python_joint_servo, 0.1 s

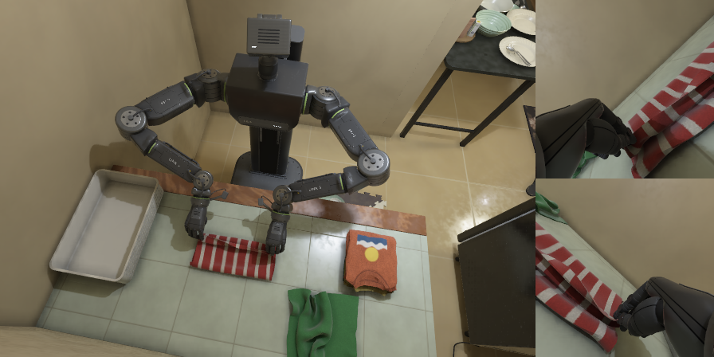R joints 99 44 -117 118 18 -65 102, 577 -137 899, 42 1 -91, 91 2 42, 0, tips 12 41 102, 19 43 106, 4 35 104, -10 38 102, -23 40 92. L joints 99 39 -117 116 19 -66 103, 579 109 899, 42 -2 -91, -91 4 -42, 0, tips 12 -42 103, 18 -39 104, 2 -42 107, -11 -38 102, -23 -40 92. Torso joints 644. Base. Camera 830 125 1909, -46 -6 -89, -18 98 2
right.servo_j([1.732, 0.762, -2.047, 2.060, 0.316, -1.134, 1.782])
right.gripper.move(0.000)
right.move_thumb(0.012, 0.041, 0.102)
right.move_index(0.019, 0.043, 0.106)
right.move_middle(0.004, 0.035, 0.104)
right.move_ring(-0.010, 0.038, 0.102)
right.move_little(-0.023, 0.040, 0.092)
left.servo_j([1.732, 0.677, -2.043, 2.031, 0.337, -1.160, 1.806])
left.gripper.move(0.000)
left.move_thumb(0.012, -0.042, 0.103)
left.move_index(0.018, -0.039, 0.104)
left.move_middle(0.002, -0.042, 0.107)
left.move_ring(-0.011, -0.038, 0.102)
left.move_little(-0.023, -0.040, 0.092)
torso.move(0.644)
base.move(0.000, 0.000, 0.000)

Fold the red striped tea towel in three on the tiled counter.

right.servo_j([1.711, 0.768, -2.051, 2.076, 0.263, -1.153, 1.807])
right.move_thumb(0.018, 0.068, 0.084)
right.move_index(0.015, 0.021, 0.094)
right.move_middle(0.004, 0.028, 0.100)
left.servo_j([1.714, 0.682, -2.047, 2.046, 0.294, -1.177, 1.827])
left.move_thumb(0.018, -0.071, 0.083)
left.move_index(0.015, -0.020, 0.094)
left.move_middle(0.005, -0.029, 0.099)
